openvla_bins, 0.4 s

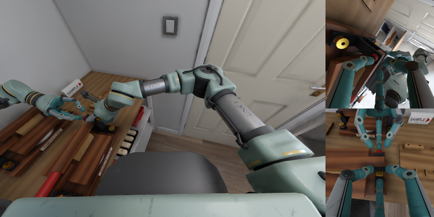R -299 39 499, -71 36 60, 47 -39 79, 33, tips 0 -24 147, 21 12 147, -22 13 147. L -386 28 503, 87 40 28, 36 -91 19, 32, tips 0 24 146, 21 -12 146, -21 -12 147. Base. Camera 556, 0 -64 -77

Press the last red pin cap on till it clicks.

137 120 117 128 128 128 57 128 128 128 128 128 128 128 128 128 119 118 118 128 128 128 57 128 128 128 128 128 128 128 128 128 128 128 128
